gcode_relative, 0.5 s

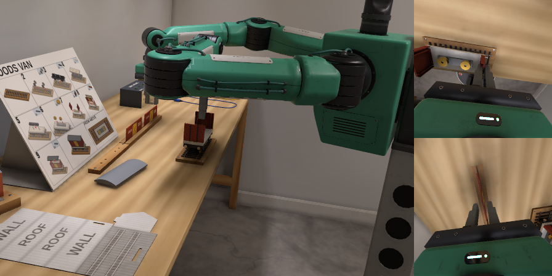R 720 73 87, 0 0 -100, -96 -29 0, 21. L 490 129 94, 0 0 -100, 28 -96 -1, 4. Base. Camera -123 1309 463, 42 -85 -32, -88 -47 8

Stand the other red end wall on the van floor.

T2 G91 G1 X1.8 Y0.9 Z0.3 A0.0 B0.0 C0.0 S0.3
